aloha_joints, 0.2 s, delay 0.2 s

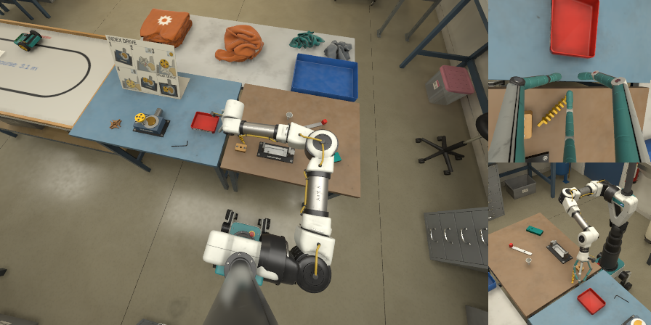R joints 107 2 -104 90 83 -58 116, 640 244 920, 29 30 -91, 89 -43 15, 39, tips 0 -26 200, 23 13 200, -22 13 200. Torso joints 284. Base. Camera 113 11 1783, 35 8 -93, 22 -97 0
[1.862, 0.040, -1.816, 1.578, 1.449, -1.019, 2.029, 0.22, 0.000, -0.026, 0.200, 0.023, 0.013, 0.200, -0.022, 0.013, 0.200, 0.284, 0.000, 0.000, 0.000]

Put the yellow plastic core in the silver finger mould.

[1.906, 0.071, -1.785, 1.522, 1.684, -1.209, 2.079, 0.22, 0.000, -0.025, 0.199, 0.023, 0.013, 0.200, -0.022, 0.013, 0.200, 0.285, 0.000, 0.000, 0.000]
